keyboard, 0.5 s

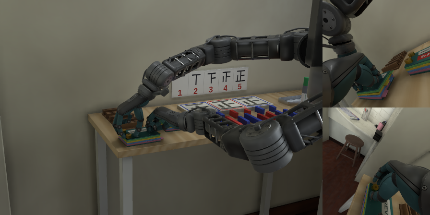R -100 500 1276, -1 100 -1, -97 -1 -24, 27, tips 15 25 124, 23 68 125, 6 67 125, -10 40 66. L -24 504 1332, -58 74 34, 63 67 -38, 0, tips 15 -49 122, 25 -50 126, 7 -51 126, -10 -41 62. Base. Camera 541, 0 30 95, 100 -2 0

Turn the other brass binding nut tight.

R> a2 f1 e1 x12 thumb 0 7 0 index 0 -5 0 middle 0 -4 0
